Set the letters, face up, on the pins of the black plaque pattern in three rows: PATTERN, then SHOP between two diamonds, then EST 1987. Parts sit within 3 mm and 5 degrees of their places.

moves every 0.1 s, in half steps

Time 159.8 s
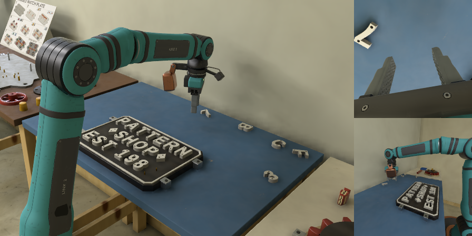C526 R524647574500600500492500400058

R554506583500390500500
R547516574500404500500
R534522554502428500500
R523524535502452500500
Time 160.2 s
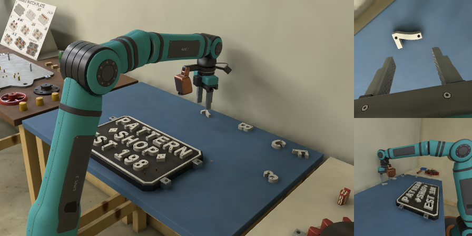C526 R532651587499600500546500411058

R510516517502476498500
hold
hold
R498496498500500500500
hold
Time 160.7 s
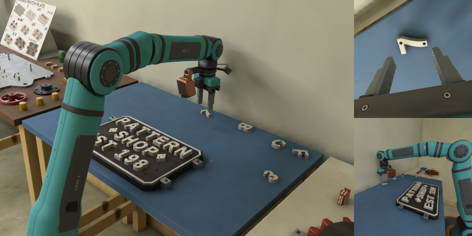C526 R533653588500600500552500415058

hold
hold
hold
R496498499
R496496499
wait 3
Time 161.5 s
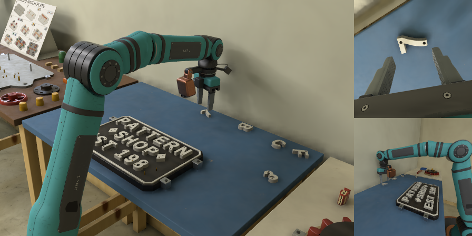C526 R533652588500600500552500415058

R498512498
R499528496500502500500
R499540496
R499538496
